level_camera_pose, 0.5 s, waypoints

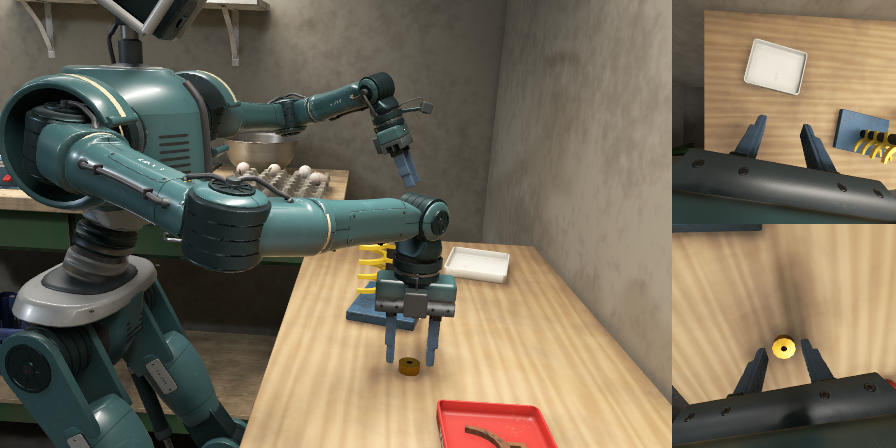R 126 413 797, 0 100 0, 99 0 -11, 47. L 174 246 1277, 41 90 -13, -29 0 -96, 48. Base. Camera 441, 1 27 96, 100 -4 0
R532603449500600500599500489047 L543562569541590487471500404048 B500500500

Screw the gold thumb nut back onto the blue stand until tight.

R532607449500600500599500487007
